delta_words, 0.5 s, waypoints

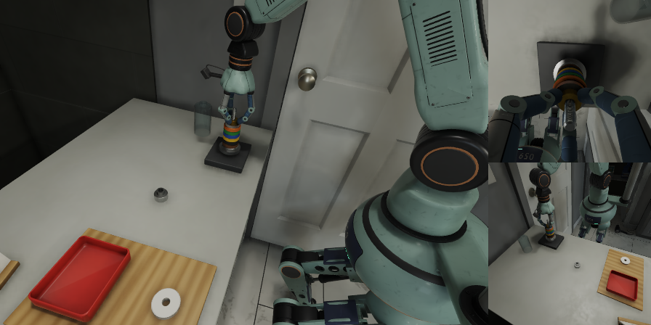R 17 374 678, -1 100 0, 66 0 75, 22, tips 0 -18 146, 17 10 146, -17 9 147. Base. Camera 521, 8 62 78, 99 -13 0

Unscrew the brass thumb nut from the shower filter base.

R right 0 ccw 11 close 15t500512494i485491491m518490490 B500500500
